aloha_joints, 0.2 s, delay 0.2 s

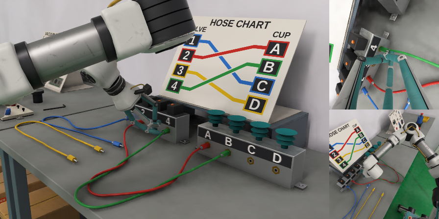R joints 124 32 -112 110 -120 73 95, 685 -91 865, 67 -11 -73, -72 13 -68, 31, tips 0 18 190, -14 -19 188, 20 12 191. Torso joints 201. Base. Camera -22 -803 1230, 69 67 -29, 70 -71 1
[2.172, 0.565, -1.962, 1.923, -2.088, 1.273, 1.659, 0.17, 0.000, 0.018, 0.190, -0.014, -0.019, 0.188, 0.020, 0.012, 0.191, 0.201, 0.000, 0.000, 0.000]

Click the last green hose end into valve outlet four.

[2.181, 0.574, -1.979, 1.940, -2.098, 1.274, 1.666, 0.44, 0.000, 0.036, 0.180, -0.042, -0.024, 0.170, 0.042, -0.025, 0.168, 0.203, 0.000, -0.001, 0.000]
